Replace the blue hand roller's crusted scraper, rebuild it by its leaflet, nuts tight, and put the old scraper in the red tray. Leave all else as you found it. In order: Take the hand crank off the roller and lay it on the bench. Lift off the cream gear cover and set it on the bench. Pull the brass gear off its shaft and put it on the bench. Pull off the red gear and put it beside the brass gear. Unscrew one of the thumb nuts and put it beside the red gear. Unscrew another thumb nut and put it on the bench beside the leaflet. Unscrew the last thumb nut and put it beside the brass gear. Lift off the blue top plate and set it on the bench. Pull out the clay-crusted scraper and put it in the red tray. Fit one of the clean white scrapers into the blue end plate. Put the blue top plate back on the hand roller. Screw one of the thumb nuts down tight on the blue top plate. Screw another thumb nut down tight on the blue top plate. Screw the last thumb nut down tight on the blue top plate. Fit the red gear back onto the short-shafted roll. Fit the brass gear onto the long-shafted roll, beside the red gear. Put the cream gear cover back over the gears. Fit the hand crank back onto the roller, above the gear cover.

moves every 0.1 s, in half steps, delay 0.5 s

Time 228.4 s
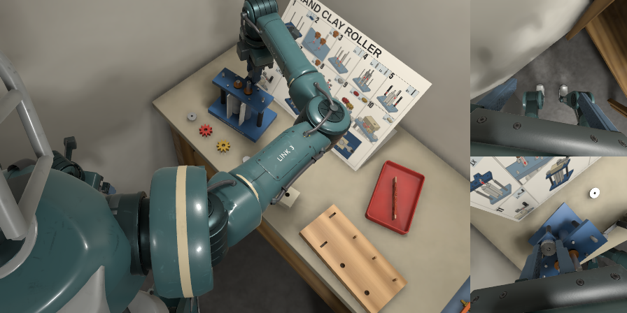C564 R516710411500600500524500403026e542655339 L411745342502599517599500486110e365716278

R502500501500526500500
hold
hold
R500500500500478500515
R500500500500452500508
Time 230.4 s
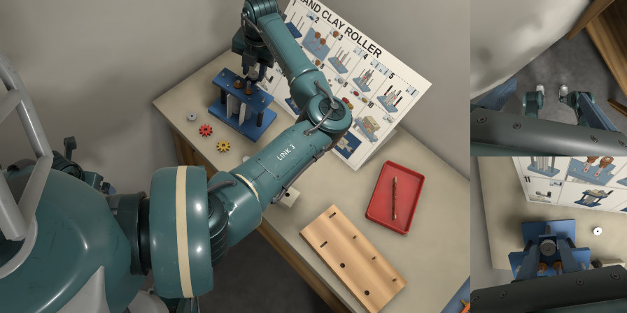C564 R516710411500600500593500462034e542654339 L411745342502599517599500486110e365716278

R500500500498390499500
R500500500500392500500
R500500500500392500500
R500500500500390500500
R497500501499390502500
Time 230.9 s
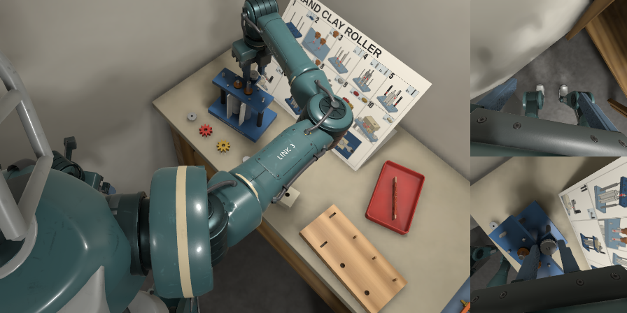C564 R517710411500600500577500564034e542652340 L411745342502599517599500486110e365716278

R500500500499390502500
R500500500500390500500
R500500500500390500500
R500500500500396500500
R500500500500420500500
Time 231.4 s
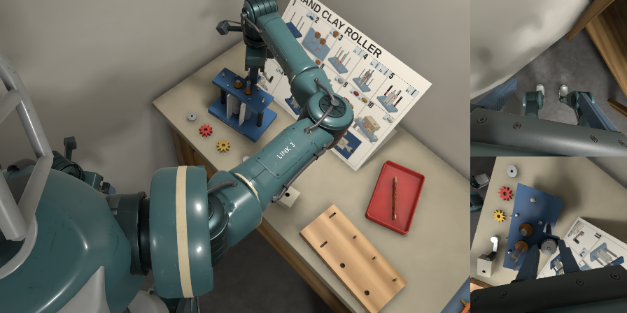C564 R516710411500600500489500599034e543652340 L411745342502599517599500486110e365716278

R500500500500450500488
R500500500500490500500
R500500500500526500500
R501500498500566500500
R501500498500594500500e501494503
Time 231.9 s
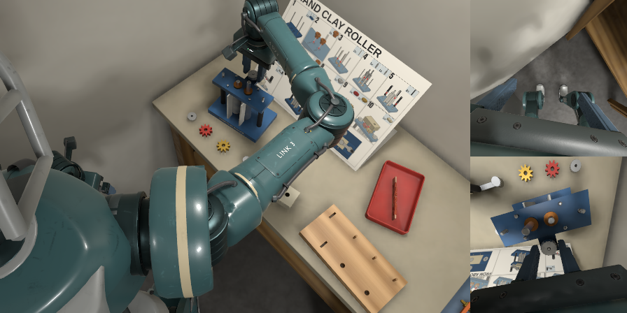C564 R516710411500600500418500557034e543651340 L411745342502599517599500486110e365716278

R501500498500608500493
R503500499500612500504
R503500499500612500500
R503500499500610500500
R501500498500612500500
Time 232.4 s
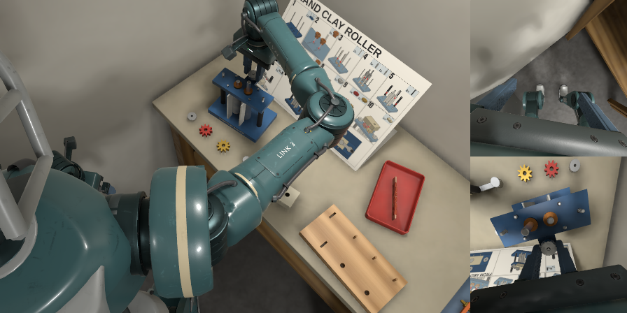C564 R516710411499600500429499570028e543651340 L411745342502599517599500486110e365716278

R501500498500612500500
R503500499500612500500
R503500499500610500500
R503500499500612500500
R503500499498604499500
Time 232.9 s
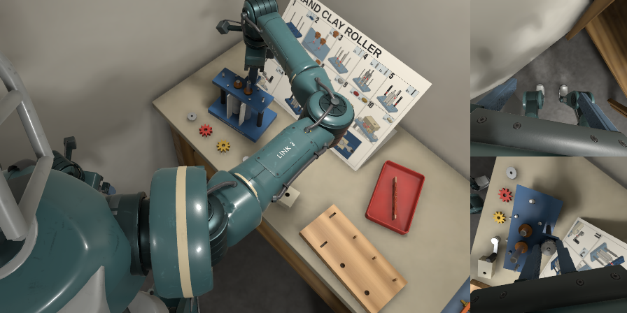C564 R516710411500600500530500595028e543651340 L411745342502599517599500486110e365716278

R503500499498566499500
R503500499500526500500
hold
hold
R503500499500522500500
